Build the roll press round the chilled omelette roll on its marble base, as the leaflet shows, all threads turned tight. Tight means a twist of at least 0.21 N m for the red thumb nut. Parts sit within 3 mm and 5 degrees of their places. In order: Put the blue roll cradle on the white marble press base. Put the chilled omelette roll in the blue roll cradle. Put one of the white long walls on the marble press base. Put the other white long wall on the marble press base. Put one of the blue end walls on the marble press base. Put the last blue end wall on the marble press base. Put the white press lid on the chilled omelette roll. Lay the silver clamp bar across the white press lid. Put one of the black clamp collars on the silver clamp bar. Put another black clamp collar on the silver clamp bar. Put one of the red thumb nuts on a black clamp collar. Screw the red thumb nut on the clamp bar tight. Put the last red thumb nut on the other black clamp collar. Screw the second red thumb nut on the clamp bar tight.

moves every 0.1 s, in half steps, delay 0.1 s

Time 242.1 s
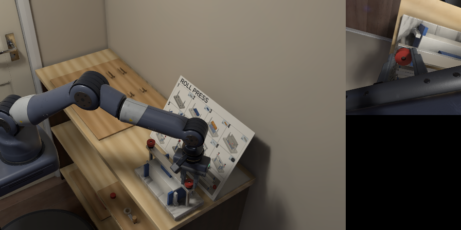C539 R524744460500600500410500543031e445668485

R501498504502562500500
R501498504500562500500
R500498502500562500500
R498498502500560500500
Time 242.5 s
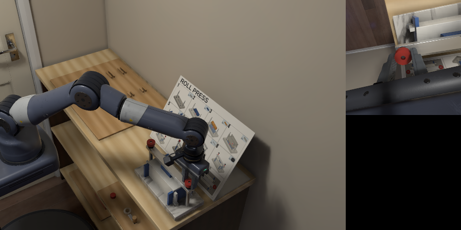C539 R524744461500600501437500578031e445668485

R496498503500546500500
R498498500500498500500
hold
hold
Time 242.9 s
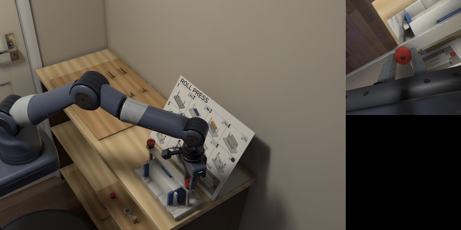C539 R524744461500600501459500591030e445668485

hold
hold
R498498500500496500510
hold
hold
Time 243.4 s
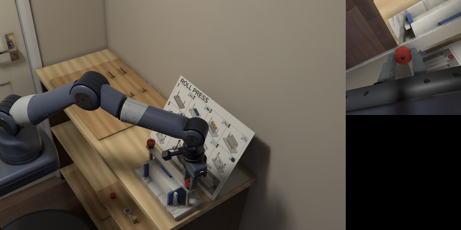C539 R524744461500600501456500590033e445669485

hold
hold
R496482501
R494460503500500498500
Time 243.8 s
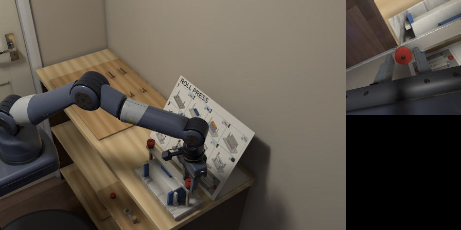C539 R524744461500600501455499589040e445669485

R481442505499500492500
R465432510495500485500
R457430511495500483500
R458436513495500483520
